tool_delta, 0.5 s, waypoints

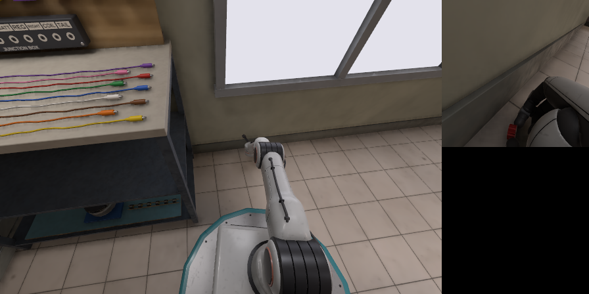R 274 1085 798, -11 95 30, 91 -2 41, 8, tips 25 45 154, 25 87 156, 9 62 96, -14 59 86, -30 57 78. Base. Head 5 52. Camera 1088, 0 79 62, 100 0 0

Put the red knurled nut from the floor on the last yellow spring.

R422479470500441490497t500502499i500498499m500500500r499500498l500500500 B500500500 E499500
